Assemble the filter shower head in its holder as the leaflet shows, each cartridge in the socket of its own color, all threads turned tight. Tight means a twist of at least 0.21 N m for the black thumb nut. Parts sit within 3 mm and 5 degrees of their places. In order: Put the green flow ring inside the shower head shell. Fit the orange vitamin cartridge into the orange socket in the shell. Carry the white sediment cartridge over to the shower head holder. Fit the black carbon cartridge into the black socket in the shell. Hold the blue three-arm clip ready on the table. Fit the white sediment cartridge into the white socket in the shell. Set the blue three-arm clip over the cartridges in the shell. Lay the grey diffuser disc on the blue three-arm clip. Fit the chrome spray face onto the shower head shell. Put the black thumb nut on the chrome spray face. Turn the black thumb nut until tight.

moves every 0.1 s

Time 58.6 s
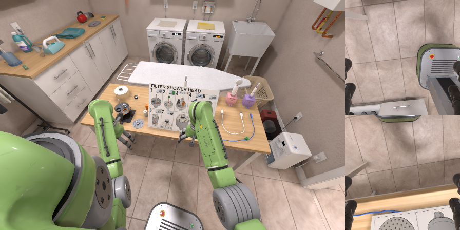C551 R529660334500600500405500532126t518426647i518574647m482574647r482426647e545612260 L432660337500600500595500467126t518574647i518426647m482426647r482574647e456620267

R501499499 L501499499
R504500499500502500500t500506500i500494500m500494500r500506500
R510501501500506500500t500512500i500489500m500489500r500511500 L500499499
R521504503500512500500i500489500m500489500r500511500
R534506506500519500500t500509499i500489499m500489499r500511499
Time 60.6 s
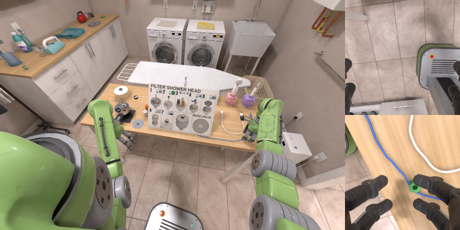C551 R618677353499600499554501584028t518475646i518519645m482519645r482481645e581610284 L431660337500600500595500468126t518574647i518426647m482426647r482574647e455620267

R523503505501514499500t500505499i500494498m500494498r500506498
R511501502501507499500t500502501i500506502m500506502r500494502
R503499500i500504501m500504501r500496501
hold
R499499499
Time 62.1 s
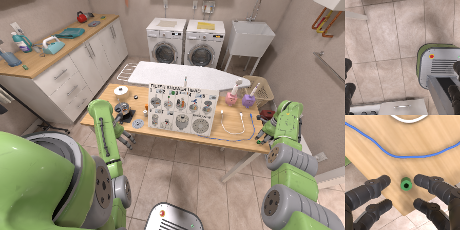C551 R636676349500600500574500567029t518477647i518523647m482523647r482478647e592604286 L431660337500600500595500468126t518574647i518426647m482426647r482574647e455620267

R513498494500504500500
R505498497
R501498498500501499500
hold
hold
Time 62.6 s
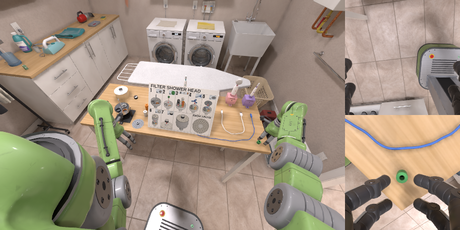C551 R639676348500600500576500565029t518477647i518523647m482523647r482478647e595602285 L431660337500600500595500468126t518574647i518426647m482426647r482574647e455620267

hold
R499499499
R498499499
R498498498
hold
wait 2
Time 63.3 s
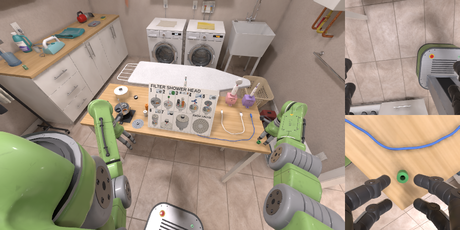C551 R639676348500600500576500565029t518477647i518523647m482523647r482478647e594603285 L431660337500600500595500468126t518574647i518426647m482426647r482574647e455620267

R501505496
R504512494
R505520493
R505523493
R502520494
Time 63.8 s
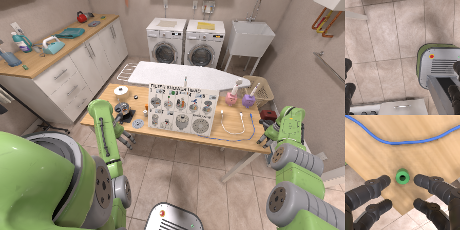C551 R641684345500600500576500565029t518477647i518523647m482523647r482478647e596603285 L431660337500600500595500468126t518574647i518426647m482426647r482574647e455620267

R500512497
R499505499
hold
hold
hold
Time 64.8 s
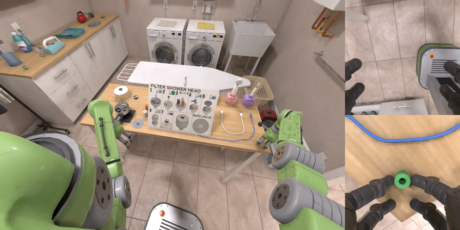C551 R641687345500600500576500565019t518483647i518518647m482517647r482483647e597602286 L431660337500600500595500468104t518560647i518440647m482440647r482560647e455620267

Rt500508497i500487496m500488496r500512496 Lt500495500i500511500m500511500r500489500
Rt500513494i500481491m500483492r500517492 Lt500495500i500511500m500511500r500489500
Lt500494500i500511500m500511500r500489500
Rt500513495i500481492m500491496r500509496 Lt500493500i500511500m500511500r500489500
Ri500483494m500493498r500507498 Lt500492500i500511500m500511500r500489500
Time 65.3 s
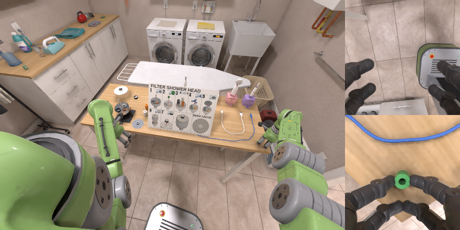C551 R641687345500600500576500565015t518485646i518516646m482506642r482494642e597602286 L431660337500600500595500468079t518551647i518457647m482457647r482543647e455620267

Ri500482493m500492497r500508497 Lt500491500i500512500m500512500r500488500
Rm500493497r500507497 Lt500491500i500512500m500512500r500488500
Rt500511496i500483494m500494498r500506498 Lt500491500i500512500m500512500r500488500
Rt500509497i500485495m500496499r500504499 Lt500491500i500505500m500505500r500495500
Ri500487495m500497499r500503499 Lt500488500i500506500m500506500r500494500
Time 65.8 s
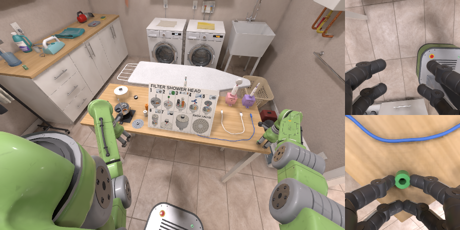C551 R641687345500600500576500565016t518485647i518516647m482506644r482494644e597602286 L431660337500600500595500468051t518537647i518471647m482471647r482529647e455620267

Rt500508497i500488496m500499499r500501499 Lt500488500
Rt500506498i500491497m500501500r500499500 Lt500498499i500505499m500505499r500495499
Rt500505498i500493498m500503501r500497501 Lt500495498i500512497m500512497r500488497
Lt500499500i500501500m500501500r500499500
Ri500493498 Lt500492499i500506498m500506498r500494498
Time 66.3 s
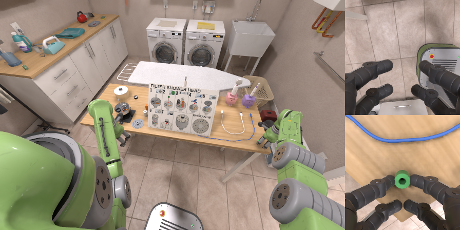C551 R641687345500600500576500565017t518484647i518516647m482509644r482491644e597602286 L431660337500600500595500468033t518528646i518479646m482479646r482521646e455620267

Lt500500501i500495501m500495501r500505501
Rt500506498i500492497m500499500r500501500 Lt500498501
R499496498i500491497 L499499500500503500500
R499489498 L498499503500508500500t500499500
R495478498500499500500 L496500509500518500500
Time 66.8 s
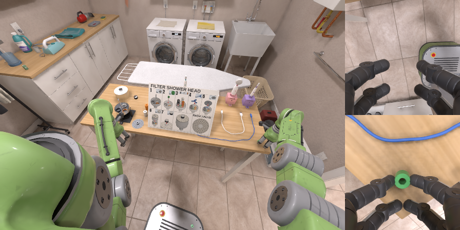C551 R641684345500600500576500565016t518484647i518516647m482508644r482492644e596603285 L431660338500600500592500460034t518525647i518475646m482475646r482525646e455620268

R488467496500498500500t500505498i500492497m500501500r500499500 L494500515500529500500
R476465492500495500500i500493497 L493500518500537500500
R462472487500492501500t500504499i500493498m500502501r500498501 L493499519500541500500
R451479484499490501500t500505498m500501500r500499500 L495499518500542500500
R448483483499490500500t500507498i500490497m500498499r500502499 L498498517501542500500
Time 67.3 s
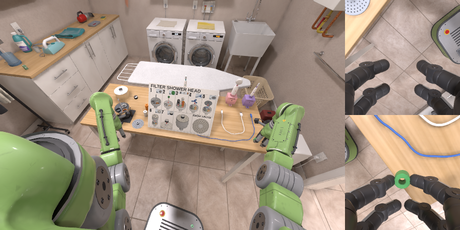C551 R624670340501600501567499574017t518484647i518517647m482510645r482491645e584614275 L428660348500600499544500410034t518525647i518475646m482475646r482525646e452622278

R448485484499490501500i500491497 L501498515501543500500
R448486484498489501500 L504497513501543500500
R449485484498489501500t500506498r500501500 L507496512500543500500
R449485484499489501500t500505498i500492497m500501501r500499501 L509496510500543500500
R449485484499490501500i500493497m500502501r500498501 L512495508500542500500
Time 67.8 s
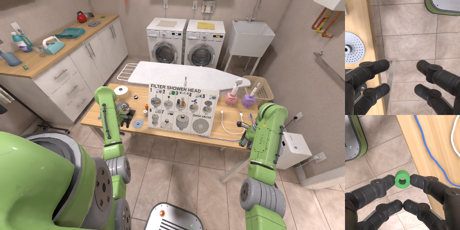C551 R597662332501600501552498586016t518484647i518516647m482508644r482492644e569620264 L432659355500600500467500406034t518525647i518475646m482475646r482525646e451623285

R448485484499490501500t500504498i500494498m500503501r500497501 L515495506500542500500
R449485484499489501500t500504499m500503501r500497501 L517494505500542500500
R449485483499489501500 L519494503500543500500
R449485483499489501500t500506498i500491497m500498499r500502499 L521494501500543499500
R449485484499489501500t500507497m500496498r500504498 L523494500500543499500
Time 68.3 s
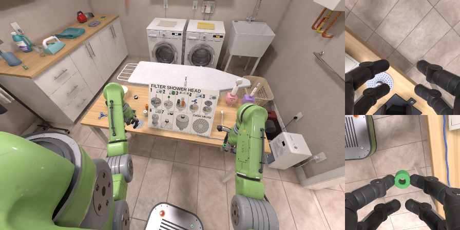C551 R570654324501600501534499594017t518484647i518516647m482510645r482490645e558618253 L442656358500600500410500457034t518525647i518475646m482475646r482525646e453621287

R451486485498490501500m500497499r500503499 L523493500500542500500
R453487485499491501500t500506498i500492497m500499500r500501500 L523493500500542500500
R462490487499492501500i500491497 L523494501500542500500
R474493491499494501500i500490497m500499500r500501500 L522494501500540499500
R486496495 L519495500500533499500
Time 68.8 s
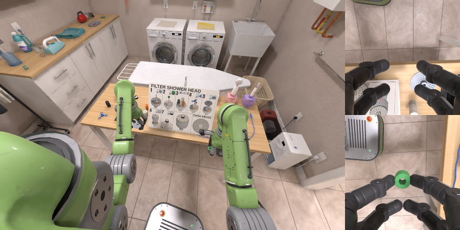C551 R552649319500600500521500598016t518484647i518517647m482508644r482492644e552614247 L453653359500600500403500524034t518525647i518475646m482475646r482525646e457618287

Ri500492497m500501500r500499500 L513496499500523500500
R499499499500499500500t500505498 L507498499500513500500
R500499499t500504499i500494498m500503501r500497501 L503498499
R500499498500500500500i500495498m500503501r500497501 L501498499501501500500
Rt500505498i500493498m500501500r500499500
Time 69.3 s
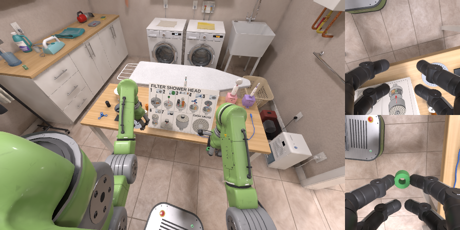C551 R550648319500600500520500598017t518484647i518517647m482510645r482490645e552614247 L456652359500600500411499546034t518525647i518475646m482475646r482525646e458617287

L500500499500500500500
L500500499
Rt500506498i500491497m500498499r500502499
Rt500508498i500488496m500496499r500504499
R500500499t500508497i500487495m500495498r500505498 L500499498
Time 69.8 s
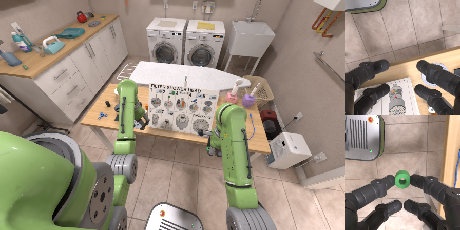C551 R550648319500600500520500598016t518485647i518516647m482508644r482492644e552614247 L456652359500600500411500546034t518525647i518475646m482475646r482525646e458618287

R501500499t500509497 L500498497
Rt500507497i500490496m500499500r500501500
Rt500506498i500492498m500501501r500498501
Rt500505498i500493498m500503501r500497501
Rt500504498i500494498m500503501r500497501
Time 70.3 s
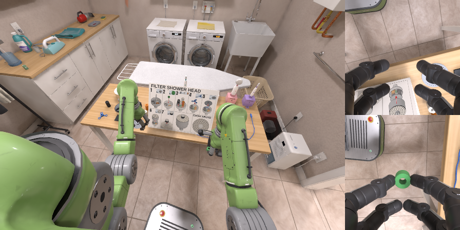C551 R550648319500600500520500598016t518485647i518517647m482508644r482491644e552614247 L456652358500600500411500546034t518525647i518475646m482475646r482525646e458617286

Rt500503499i500495499m500504502r500496502
R501494499m500503501r500497501e500495500 L501494499e500494500
R501486498t500506498i500492497m500499500r500501500e500486500 L501485499e500485500
R500478498i500491497e500479500 L500478498e500478500
R500475498t500505498i500492497e500476501 L500475498e500476500
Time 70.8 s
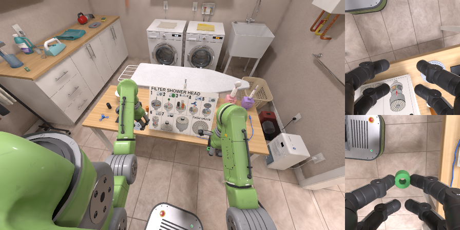C551 R550648319500600500520500598016t518484647i518517647m482510645r482490645e552615246 L456652358500600500411500546034t518525647i518475646m482475646r482525646e458618286

R500476499r500501500e500476501 L500475498e500477501
R500481499t500504499i500494498m500501500r500499500e500480501 L501480499e500481501
R500489499 L500489499
Rm500502500r500498500
Ri500495498
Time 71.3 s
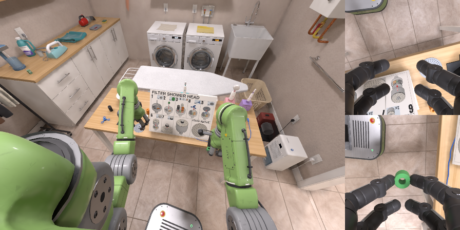C551 R550648319500600500520500598017t518484647i518517647m482510645r482490645e552613247 L456652358500600500411500546034t518525647i518475646m482475646r482525646e458617286

Rm500501501
hold
Rt500505498i500493498m500499500r500501500
Ri500492498m500498499r500502500 B501502500
Ri500493498 B502506501
Rr500501500 B504512502
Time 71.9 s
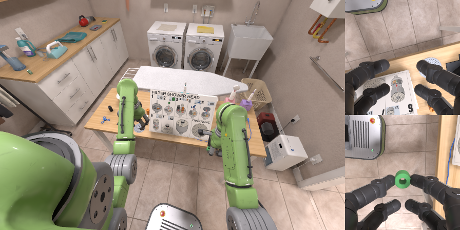C550 R550648319500600500520500598017t518484647i518517647m482510645r482490645e551613247 L456651358499600500411499546034t518525647i518475646m482475646r482525646e457617287

Rt500504499m500501500r500499500 B507519503
Ri500494498 B509526504
Rt500503499 B511532505
Rm500501501r500499501 B513538506
Ri500495499 B515543507
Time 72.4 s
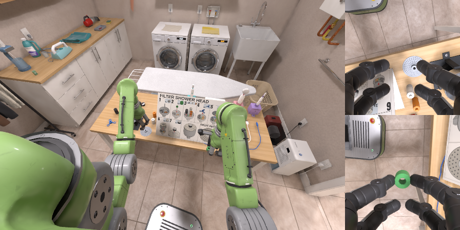C550 R550648319500600500520500598017t518484647i518517647m482511645r482489645e551613247 L456652359499600500411500546034t518525647i518475646m482475646r482525646e457617287

Ri500495498r500499500 B516547508
B518551508
Rm500501500r500499500 B519555509
Ri500496499 B520559509
Ri500494498m500500499r500501500 L499500500 B521562510
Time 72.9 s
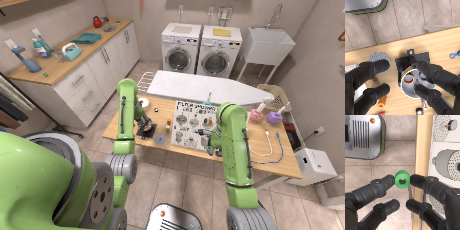C550 R550648319500600500520500598017t518484647i518517647m482512646r482488645e551613247 L456651358499600500411499546034t518525647i518475646m482475646r482525646e457617287

Rt500505498i500493498m500498499 B522564510
Rr500502499 B523564510
Ri500492497m500497499r500502499 B523565510
Rt500506498i500491497r500503499 B523565511
B522565511
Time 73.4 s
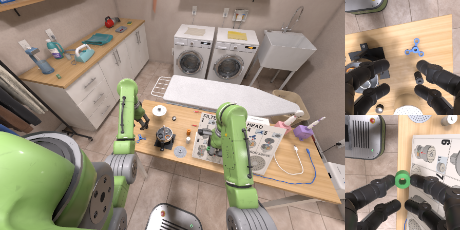C551 R550648319500600500520500598017t518484647i518517647m482510645r482490645e549613249 L456652358500600500411500546034t518525647i518475646m482475646r482525646e455617288

B522564510
B521562509
Rt500505498i500492498 B520559509
Ri500493498r500499500 B519556509
Rm500501500 B518552509
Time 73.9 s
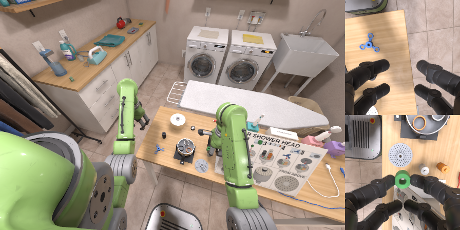C551 R551648318500600500520500598017t518485647i518517647m482509644r482492644e552613246 L456652358500600500411500546034t518525647i518475646m482475646r482525646e459617286

Rt500504499m500501501r500498501 B517548508
B515543507
Rt500505498r500499500 B513538506
B511533505
Rt500504498i500494498m500501500r500499500 B510527504
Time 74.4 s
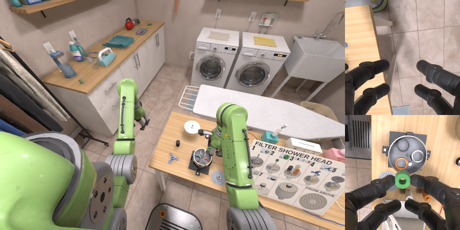C551 R551648318500600500520500598017t518485647i518517647m482510645r482490645e552613246 L457652358500600500411500546034t518525647i518475646m482475646r482525646e459617285

Rt500503499 B508520503
Rt500504499i500493498m500500499 B505514502
Rt500506498i500490497m500497499r500503499 B502508501
Rt500508497i500489496m500496498r500504498
Rr500504499
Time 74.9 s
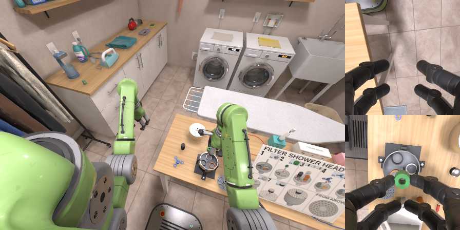C551 R551648318500600500520500598016t518484647i518516647m482509644r482491644e552613246 L457652358500600500411500546034t518525647i518475646m482475646r482525646e459616285

Rt500507498i500491497m500499500r500501500
hold
Rt500506498i500492497
Rt500505498i500493498m500501501r500498501
Rt500504498i500494498m500503501r500497501
